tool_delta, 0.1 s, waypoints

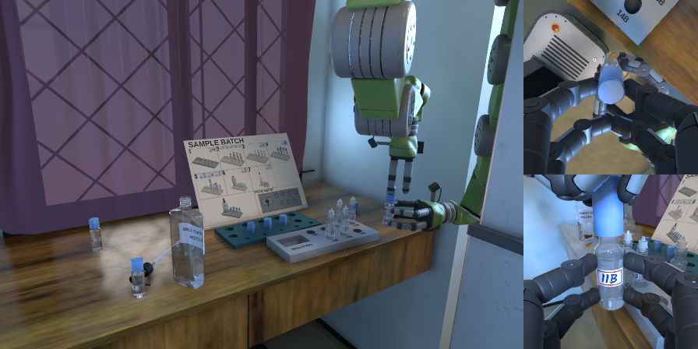R 367 356 934, -99 0 -14, -14 0 99, 20, tips 18 -18 146, 18 18 146, -18 18 146, -18 -17 146. L 376 277 926, 0 100 0, 38 0 93, 17, tips 18 16 146, 18 -17 147, -18 -5 142, -18 6 142. Base. Camera 1206, 0 25 97, 100 -1 0

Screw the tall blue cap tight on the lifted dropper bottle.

R500500500499500500486t500514494i500477490m500479491r500523490 L507485501500500603485t500484493i498525488m500510495r500490496 B500500500
